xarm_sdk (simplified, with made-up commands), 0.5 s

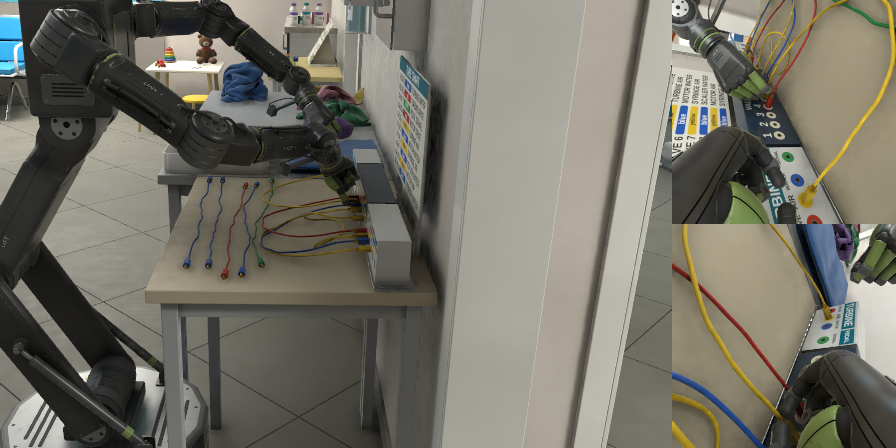R 607 14 35, 49 1 -87, -3 100 -1, 0, tips 19 36 107, 19 54 108, 7 44 67, -10 42 59, -21 41 54. L 582 280 95, 58 -1 -81, 2 100 0, 6, tips 17 -32 106, 18 -62 108, 6 -44 74, -10 -40 66, -21 -39 60. Base. Camera 467 -1667 597, 6 94 -34, 100 -5 3
right.set_servo_cartesian([606.6, 14.2, 35.1, -179.5, 29.1, -178.3])
right.set_gripper_position(0)
right.move_thumb(18.8, 35.8, 106.7)
right.move_index(19.1, 54.3, 108.3)
right.move_middle(6.6, 44.3, 66.9)
right.move_ring(-9.8, 41.6, 59.4)
right.move_little(-21.1, 40.8, 53.9)
left.set_servo_cartesian([582.0, 279.7, 94.8, 179.9, 35.7, 179.0])
left.set_gripper_position(55)
left.move_thumb(17.3, -31.7, 106.3)
left.move_index(18.0, -62.2, 107.7)
left.move_middle(6.0, -43.7, 74.2)
left.move_ring(-9.8, -40.5, 65.7)
left.move_little(-21.4, -39.3, 59.8)
base.move(0.0, 0.0, 0.0)

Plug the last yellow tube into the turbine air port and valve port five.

right.set_servo_cartesian([619.9, 10.9, 36.9, -179.6, 33.2, -179.3])
right.move_thumb(17.9, 44.9, 101.7)
right.move_index(20.2, 46.3, 103.2)
right.move_middle(6.6, 45.3, 63.3)
right.move_ring(-10.2, 42.8, 56.5)
right.move_little(-21.5, 41.9, 51.0)
left.set_servo_cartesian([581.4, 279.7, 95.2, 179.9, 35.6, 179.0])
left.set_gripper_position(53)
left.move_thumb(17.4, -31.7, 105.8)
left.move_index(17.6, -61.6, 107.6)
left.move_middle(6.0, -43.9, 74.4)
left.move_ring(-9.9, -40.5, 65.8)
left.move_little(-21.2, -39.3, 59.9)
base.move(0.2, 0.0, 0.0)
